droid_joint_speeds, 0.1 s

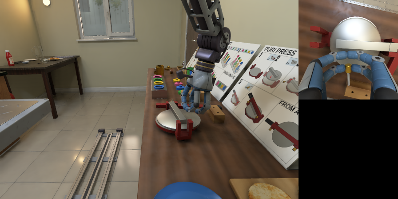R joints -44 66 71 8 56 -65, 644 460 61, -24 -6 -97, -24 97 0, 0, tips 18 -9 130, 18 4 130, -18 14 130, -18 -14 130. Torso joints 535. Base. Camera 508 -98 331, -2 93 -37, 100 1 -3

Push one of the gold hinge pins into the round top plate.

[-0.39, -0.21, 0.42, 0.09, -0.42, 0.49, 1.00, 0.000, 0.000, 0.000, 0.000, 0.000, 0.000, 0.000, 0.000, 0.000, 0.000, 0.000, 0.000, 0.000, 0.000, 0.000, 0.00]
